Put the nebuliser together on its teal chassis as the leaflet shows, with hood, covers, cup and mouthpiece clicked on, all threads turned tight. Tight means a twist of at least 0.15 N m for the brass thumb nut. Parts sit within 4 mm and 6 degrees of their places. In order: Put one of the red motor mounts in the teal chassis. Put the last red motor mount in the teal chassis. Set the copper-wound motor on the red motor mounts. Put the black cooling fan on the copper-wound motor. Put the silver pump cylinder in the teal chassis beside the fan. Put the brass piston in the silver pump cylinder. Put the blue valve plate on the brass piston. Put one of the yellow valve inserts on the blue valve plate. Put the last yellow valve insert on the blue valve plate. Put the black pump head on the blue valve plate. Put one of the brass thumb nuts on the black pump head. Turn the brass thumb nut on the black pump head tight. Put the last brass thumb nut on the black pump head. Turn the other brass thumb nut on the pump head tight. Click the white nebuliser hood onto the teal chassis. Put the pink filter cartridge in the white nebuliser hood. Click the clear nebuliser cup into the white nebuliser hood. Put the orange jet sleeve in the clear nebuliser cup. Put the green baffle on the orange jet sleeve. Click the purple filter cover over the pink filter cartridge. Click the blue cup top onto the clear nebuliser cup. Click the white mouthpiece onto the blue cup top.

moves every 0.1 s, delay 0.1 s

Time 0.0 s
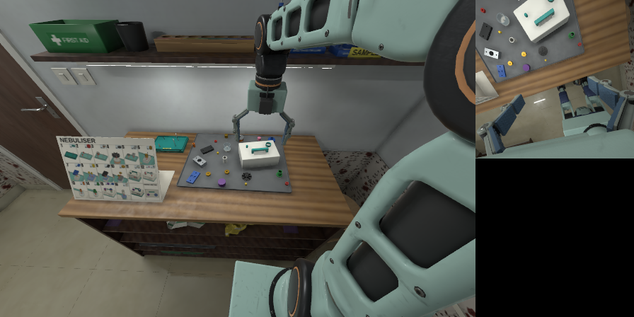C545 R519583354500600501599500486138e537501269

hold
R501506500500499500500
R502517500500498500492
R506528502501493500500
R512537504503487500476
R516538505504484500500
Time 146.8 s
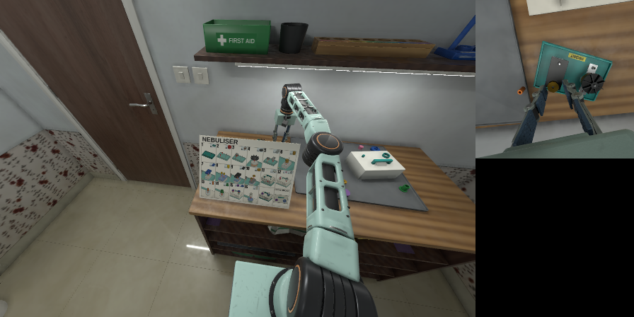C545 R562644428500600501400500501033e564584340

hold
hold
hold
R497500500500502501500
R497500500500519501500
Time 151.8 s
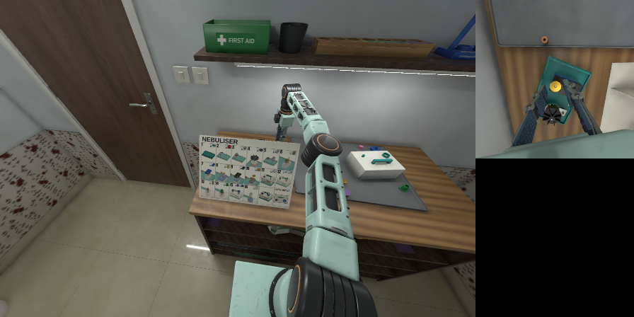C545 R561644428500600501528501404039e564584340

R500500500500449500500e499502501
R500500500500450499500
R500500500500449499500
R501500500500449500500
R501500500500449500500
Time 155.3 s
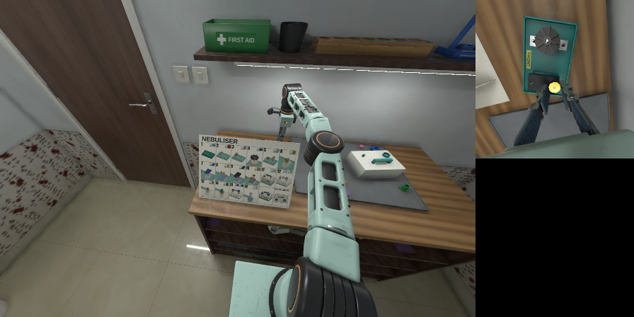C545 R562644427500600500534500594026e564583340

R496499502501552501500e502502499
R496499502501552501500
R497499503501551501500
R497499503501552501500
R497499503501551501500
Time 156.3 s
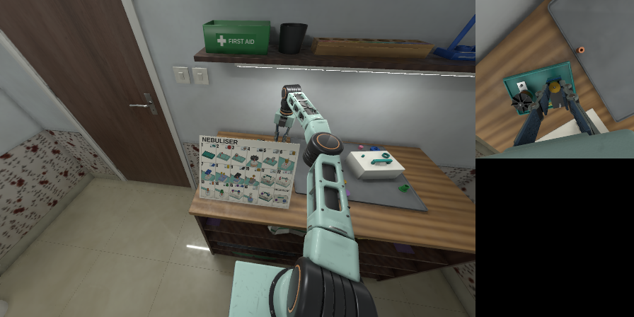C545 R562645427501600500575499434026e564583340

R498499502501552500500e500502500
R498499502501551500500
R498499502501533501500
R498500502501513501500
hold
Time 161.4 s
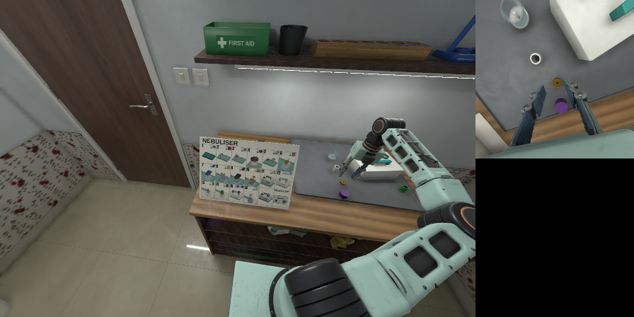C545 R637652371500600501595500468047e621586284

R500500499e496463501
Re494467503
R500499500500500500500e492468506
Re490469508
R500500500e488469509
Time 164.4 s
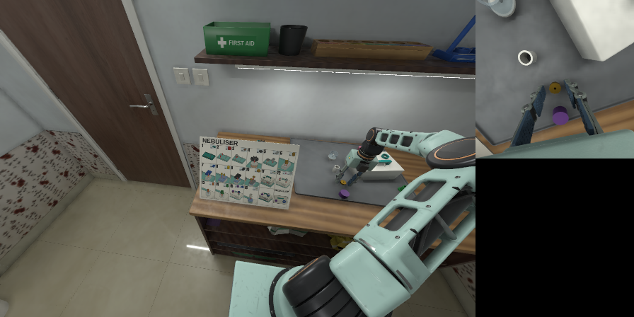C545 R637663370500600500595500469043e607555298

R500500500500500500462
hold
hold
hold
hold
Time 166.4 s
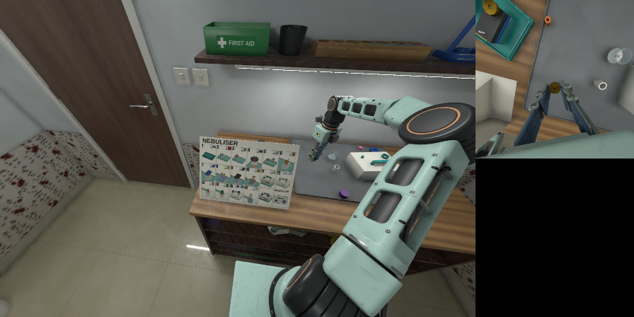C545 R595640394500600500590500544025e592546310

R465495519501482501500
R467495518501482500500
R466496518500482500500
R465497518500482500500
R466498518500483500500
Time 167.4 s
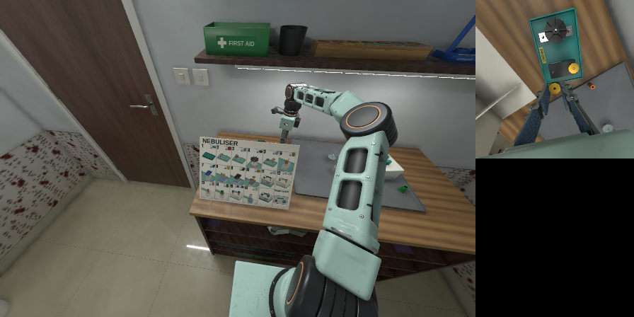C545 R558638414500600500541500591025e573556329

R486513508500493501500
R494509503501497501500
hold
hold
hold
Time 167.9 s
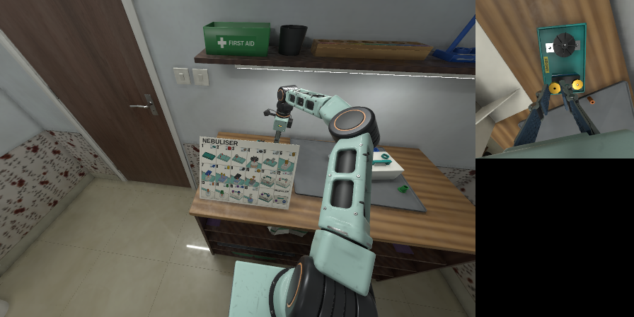C545 R554641416500600500535500594025e571559331

R503503500500500499500
R505505500
R503506500
R501505500
R500505500
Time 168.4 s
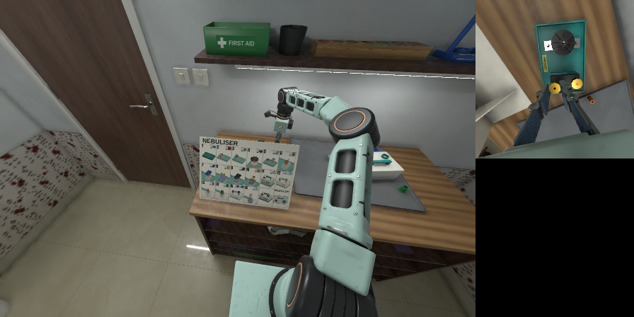C545 R555643416500600500535500594025e572559331

R500505500
R500504500
R500503500
hold
hold
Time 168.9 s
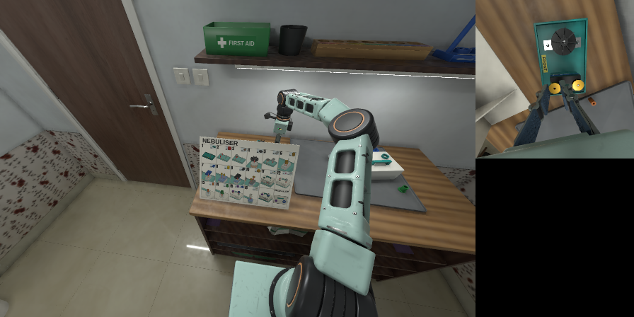C545 R555646416501600500535500594025e572560332

hold
R500502500
R500504500500504500500
R500503500500523500500
R500501500500543500500
R500501500500552499500e494496501
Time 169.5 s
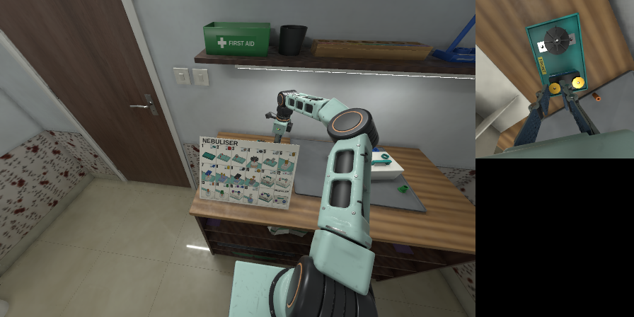C545 R555646416500600500564500577025e571559332

R500501500500553499500
R501501500500552500500
R501501500500553500500
R501501500500553500500
R501501500500553499500e494495500
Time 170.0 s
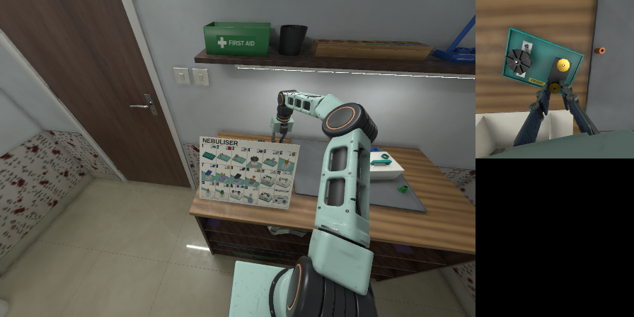C545 R555646416500600500599500485025e567556332

R501501500500553499500
R501501500500553500500
R501501500500553499500
R501501500500553499500
R501501500500553499500e493496500
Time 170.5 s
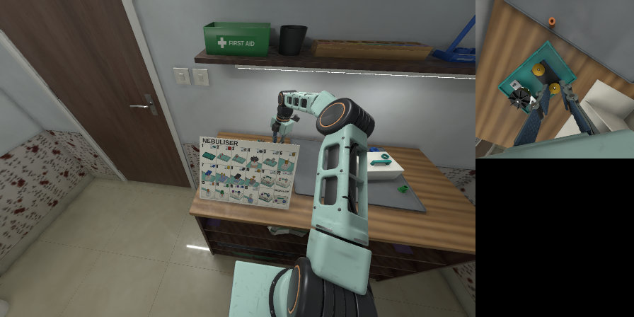C545 R555646416500600500541500409025e562553332

R501501500500554499500
R501501499500553499500
R502501499500554499500
R502501499500553499500
R502501500500554499500e491498501
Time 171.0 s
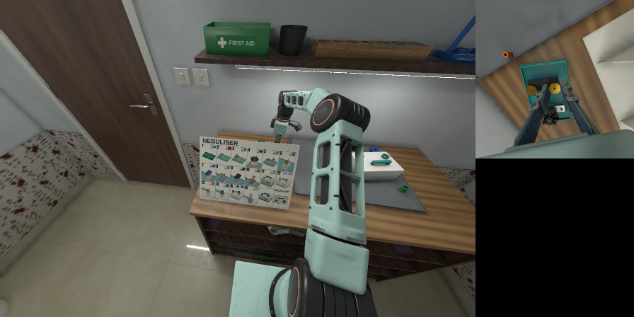C545 R555646416500600501443500418025e557550332

R502501499500554499500
R502501499500550499500
R502501499499531499500
hold
hold
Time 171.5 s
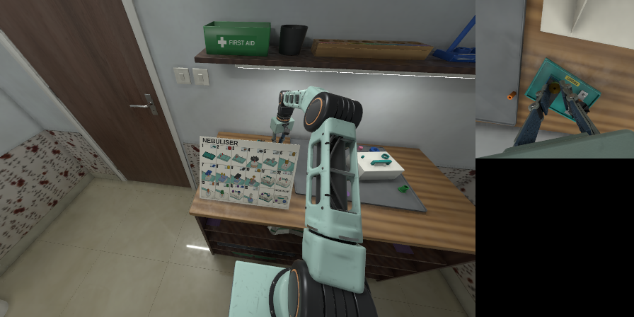C545 R555646416500600501404500472025e553549333

hold
R502501499500500499514
hold
hold
R499500501
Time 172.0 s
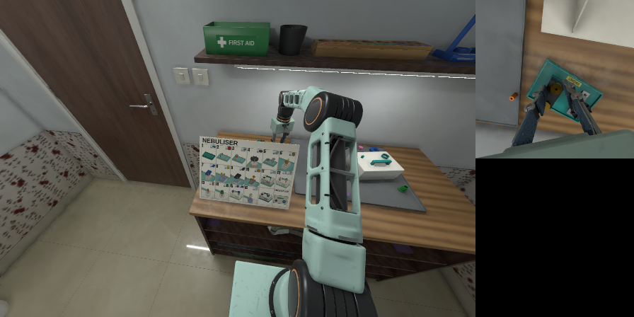C545 R556646416501600501404501473039e553549333

hold
R499500500e508502500
Re512503500
hold
R499499500
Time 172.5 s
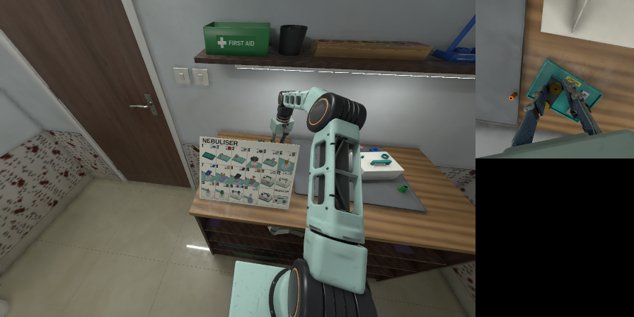C545 R555647416501600501404501473039e556550333

R499499500500493501500
R500499500500473501500
R501500500500456500500
R500500500500450500500
R499500500500450500500
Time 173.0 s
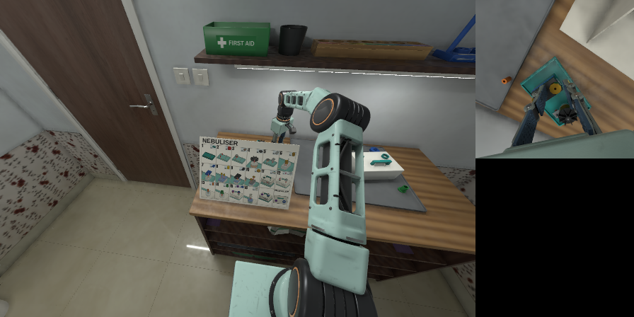C545 R555646416500600501434501425039e559551332

R500500501500449500500e512506500
R499500501500448500500
R501500500500449500500
R500500499500448501500
R500500500500448501500
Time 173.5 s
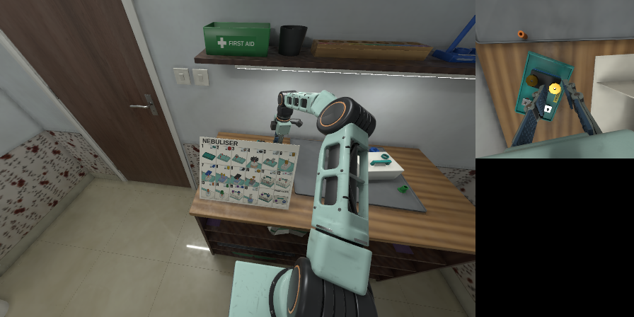C545 R555646416500600501526501403039e564553332

R500500501500449500500e508509501
R499500500500450499500
R500500500500449500500
R500499500500448500500
R500500500500450500500e508508501
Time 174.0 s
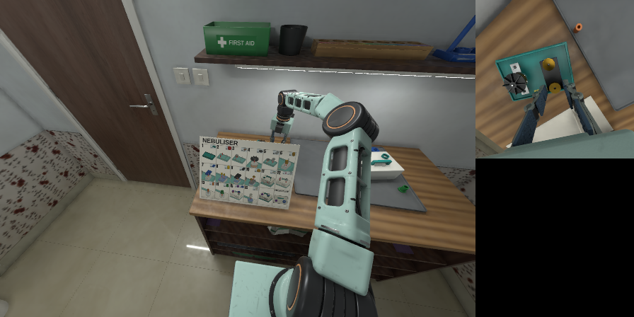C545 R555646416500600501595500468039e568556332

R499501500499449500500
R500501500500449500500
R500500500500449500500
R500500500500448500500e507507500
R500500501500448500500
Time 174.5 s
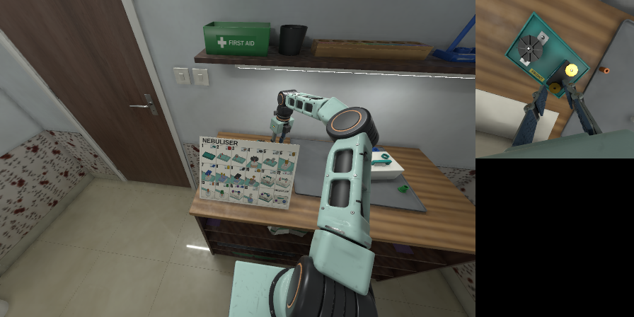C545 R555646416500600500579500561039e572561332

R500500500500449500500
R499500500500448500500
R499500500500449500500e506508499
R500500500500450500500
R501500500500449500500
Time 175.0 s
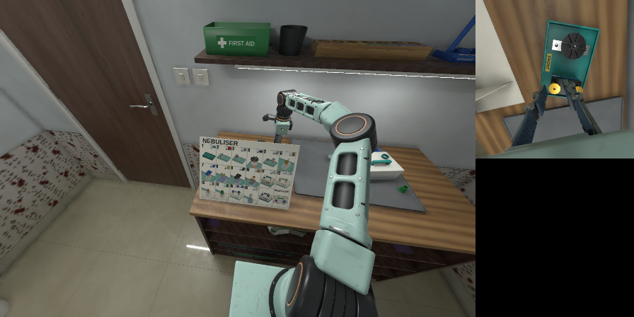C545 R555646416500600500493500600039e574564332

R500500500500449500500
R499500500500448500500e506507498
R500500500500449500500
R500500500500449500500
R500500500501449500500e506507500
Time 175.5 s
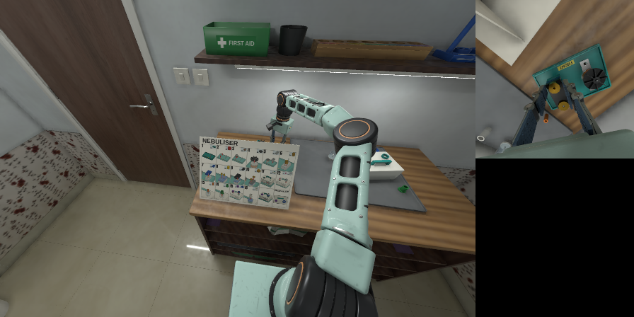C545 R555646416501600500419500558039e576567332

R500501500500453500500
R501500500500471500500e504507500
R499499501500487500500
R500500500500492500500
R500501500500493500500
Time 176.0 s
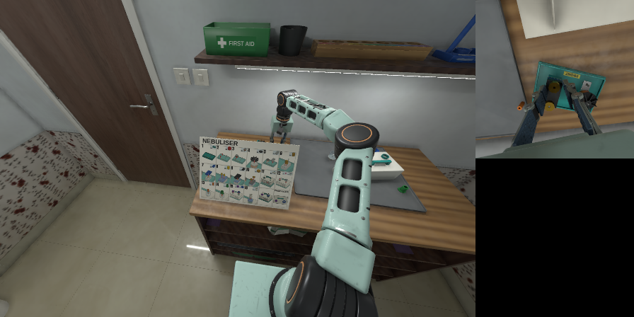C545 R555646416500600501400500501039e578570332

R500500500500493500500
R500500500500493500500
R500500500500493500500
R500500500500493500500
R500500500500493500500
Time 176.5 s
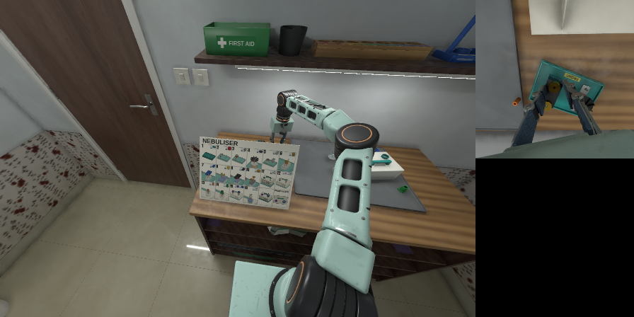C545 R555646416500600501401500489039e578570332

R500500500500493500500
R500500500500493500500
R494501498500491500500e505517502
R492501498500491500500e511543501
R502499500501496500500e510551502
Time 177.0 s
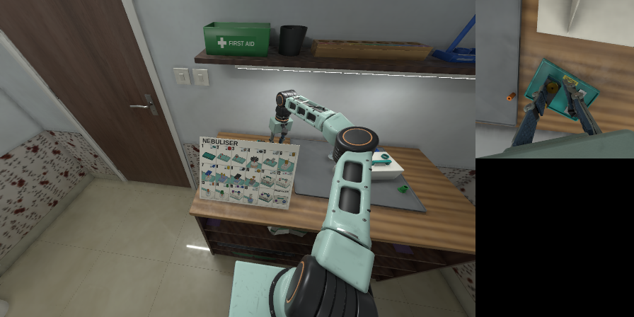C545 R554646416501600501404501472040e581579332

R505499501501499500460e505532500
Re501512500
hold
hold
hold
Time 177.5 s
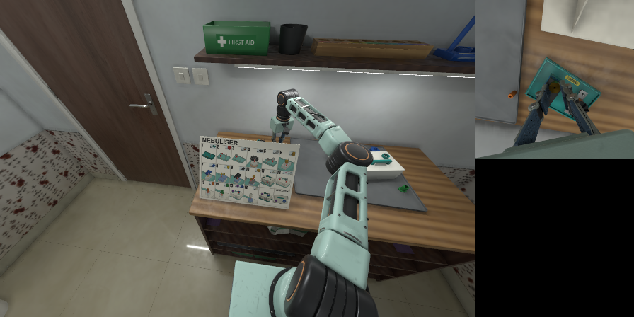C545 R555646416501600501404501471025e582586332

hold
R498499500500501501500
R499499501500515501500
R499499501499536501500
R499499501500549501500e497501503
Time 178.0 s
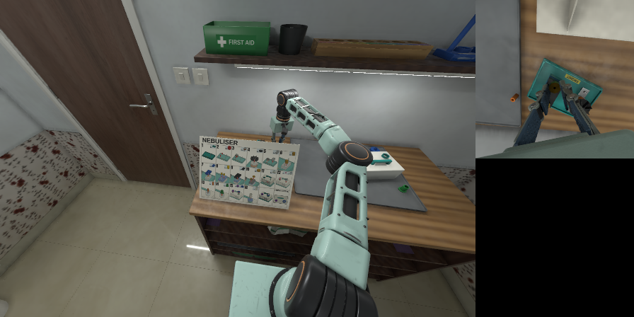C545 R555646416501600501400501497025e581586333

R499499501500553501500
R499499501501553501500e500503501
R499499501501552500500
R499499501501552501500
R499499501501553501500e500501501
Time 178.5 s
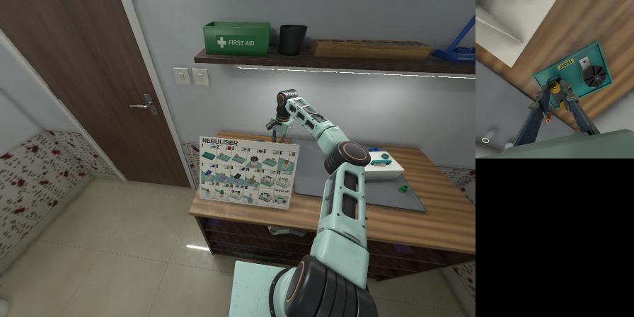C545 R556646416501600500444500583025e581586333

R498499501500552501500
R498499501500552501500e498502502
R498499501501553500500
R498499502501553500500e500502499
R499499502501552501500
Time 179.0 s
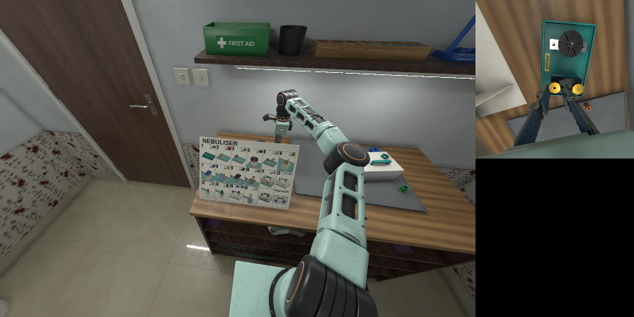C545 R555646416501600500540500592025e580587333

R499499502501552501500e500501501
R498499502501553501500
R498499502501552501500e500501501
R498499502501552500500
R499499502501552500500e500503500
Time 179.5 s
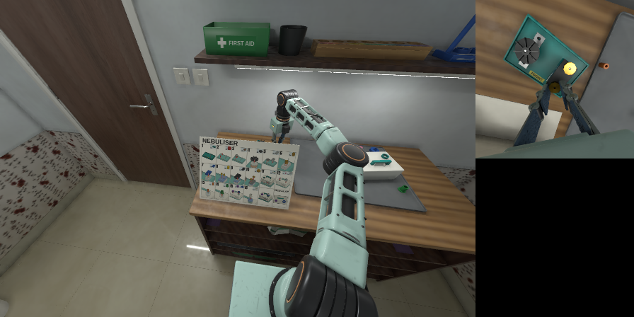C545 R555646416501600499599499517025e580588333

R499499502501553501500
R499499502501552501500
R499499502501552500500e501502499
R499499502501552500500
R499499502501553501500e501503500
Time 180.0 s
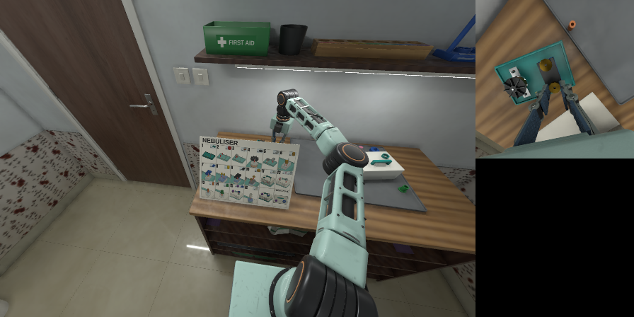C545 R555647416500600499568499427025e580589333

R499499502501553501500
R499499502501553500500e501502499
R499499502501552500500
R499499502501552500500e501502499
R499499502501553500500
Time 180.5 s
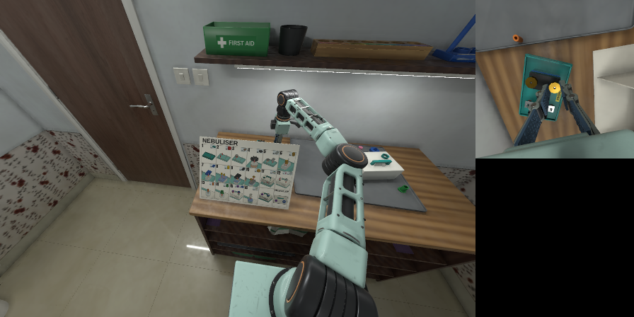C545 R555647416500600500474500403025e580590333

R499499502501552500500e501502499
R499499502501551500500
R499499501501537500500
R499499501501515500500
hold
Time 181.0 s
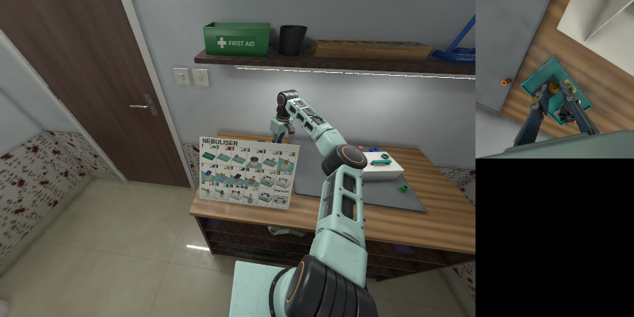C545 R555647416500600500416500445025e581590333

hold
R499499501501500500514
hold
hold
hold
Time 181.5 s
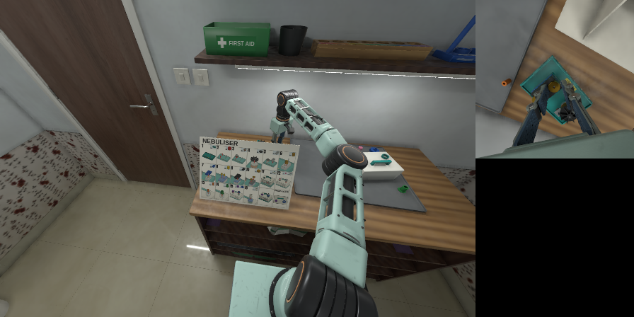C545 R555646416500600501416500445039e581590333

R501500500500493500500
R501500500500473500500e500503501
R500500500500456500500
R500500500500449500500e500499500
R500499500500448500500
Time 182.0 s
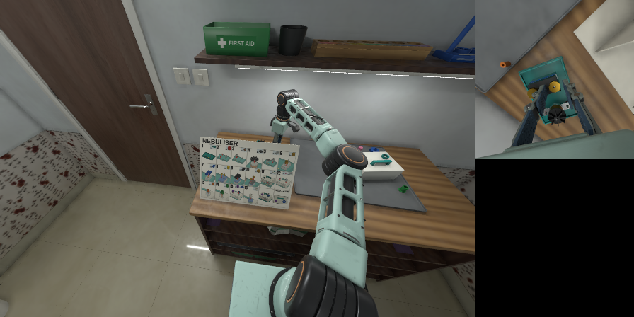C545 R555646416500600501459500409039e581590333

R500500500500447500500e499499501
R500500500500448500500
R500500500500448500500e499499501
R500499500501449500500
R500501500501448500500e502500499
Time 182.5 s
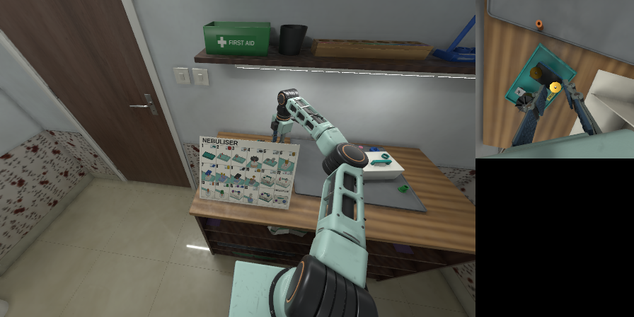C545 R555646416500600500554500416039e581589333

R501500500500447499500
R500500500500448499500e498500502
R499500500500448500500
R500501500500448500500e500498500
R501500500500448500500e500499500
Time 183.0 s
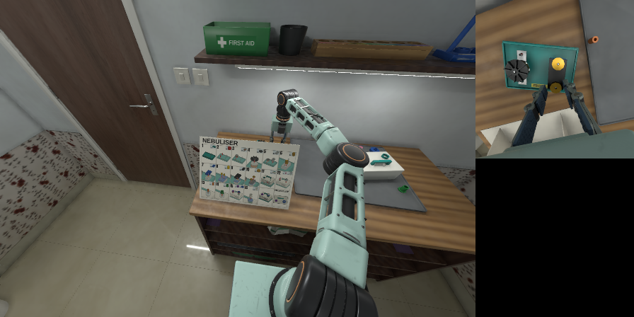C545 R555646416500600500600500501039e581588333

R500500500500447500500
R500500500500448499500e498500502
R500500500500448499500
R499500500500447500500e500499500
R500499500500448500500
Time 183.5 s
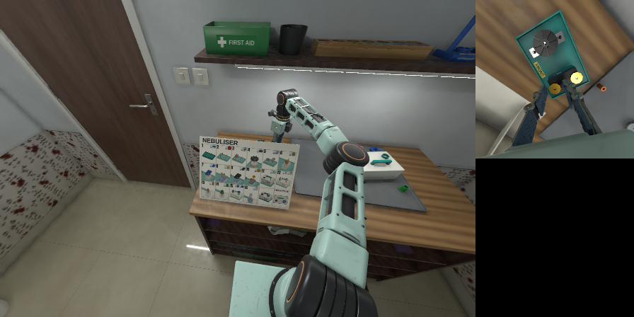C545 R555646416500600500561500579039e580587333

R500500500500448500500e500499500
R500500500500448500500
R500500500501448500500e502501500
R500500500501447499500
R500500500500447499500e500501499
